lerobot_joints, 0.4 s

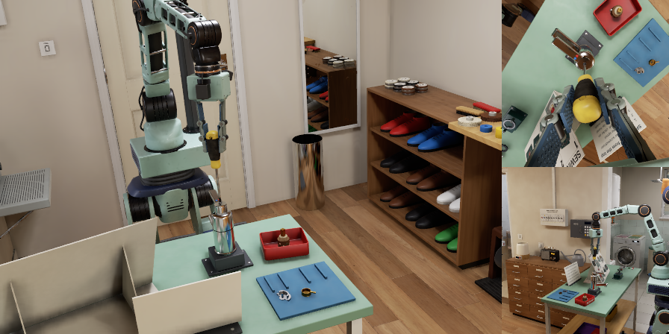R joints 6 18 16 85 -8 74 49, 533 47 363, 6 -4 -100, 60 80 0, 31. Torso joints 442. Base. Camera 1865 -289 838, -88 29 -37, 34 94 -8
{"j1.pos": 5.8, "j2.pos": 18.4, "j3.pos": 16.4, "j4.pos": 85.4, "j5.pos": -8.2, "j6.pos": 74.2, "j7.pos": 48.8, "grip.pos": 23, "t1.pos": 441.6, "forward.pos": 0.0, "left.pos": 0.0, "turn_left.pos": 0.0}

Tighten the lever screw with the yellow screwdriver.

{"j1.pos": -2.2, "j2.pos": 21.4, "j3.pos": 7.4, "j4.pos": 80.7, "j5.pos": -6.6, "j6.pos": 78.8, "j7.pos": 99.0, "grip.pos": 16, "t1.pos": 441.6, "forward.pos": 0.2, "left.pos": -0.2, "turn_left.pos": 0.0}
